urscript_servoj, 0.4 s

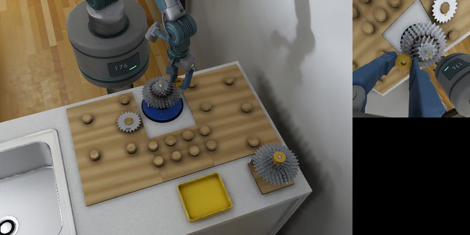R joints -12 19 118 -2 47 -101, 463 86 155, -6 -4 -100, -91 -42 7, 35. Torso joints 261. Base. Camera 1186 -298 1160, -48 26 -84, 47 88 0
servoj([-0.2123, 0.3299, 2.0510, -0.0357, 0.8271, -1.7637])
rq_move(156)
set_torso([0.261])
set_base([0.000, 0.000, 0.0000])

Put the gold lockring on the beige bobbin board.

servoj([-0.3254, 0.5117, 1.8840, 0.0070, 0.8025, -1.4131])
rq_move(190)
set_base([0.000, 0.000, -0.0001])
